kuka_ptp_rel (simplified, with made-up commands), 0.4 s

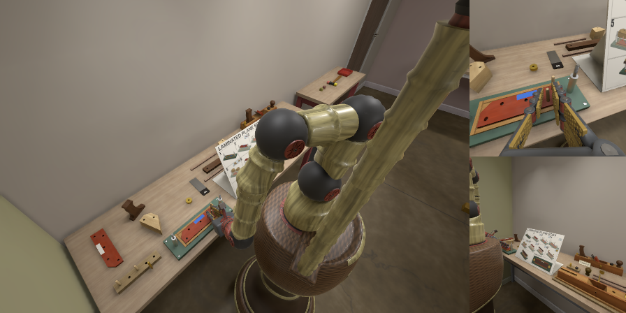R joints -53 -11 87 100 -97 54 -5, 388 109 66, 72 -37 -59, -46 -89 -1, 19. Torso joints 353. Base. Camera 50 516 914, 36 -63 -69, -86 -51 2

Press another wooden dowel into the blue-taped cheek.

PTP_REL {A1 0.05, A2 -0.23, A3 -0.21, A4 0.27, A5 0.07, A6 -0.02, A7 -0.21}
